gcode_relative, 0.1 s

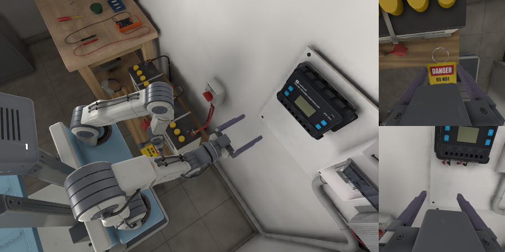R 752 -191 751, 100 0 0, 0 -100 0, 80. L 494 87 243, -3 7 -100, 0 -100 -7, 75. Camera 411 -320 1379, 25 34 -91, 85 -52 3

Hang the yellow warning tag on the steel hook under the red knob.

T2 G91 G1 X14.8 Y-3.1 Z20.7 A-1.5 B-2.6 C-0.6 S71.8
